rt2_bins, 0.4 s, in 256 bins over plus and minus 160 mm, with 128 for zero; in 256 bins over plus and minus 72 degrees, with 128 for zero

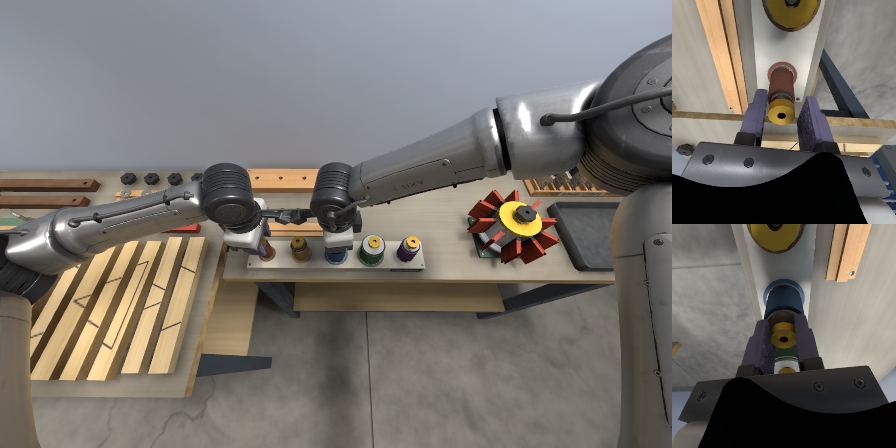R 456 -1 963, 0 0 -100, 99 12 0, 24. L 454 169 963, 0 0 -100, -99 11 0, 35. Base. Head 0 61. Camera 226 0 1449, 49 0 -87, 0 -100 0

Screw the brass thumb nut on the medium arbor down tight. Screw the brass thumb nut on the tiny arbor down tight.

0 128 128 128 128 128 214 148 128 129 128 128 128 214 164 128 128 128 128 128
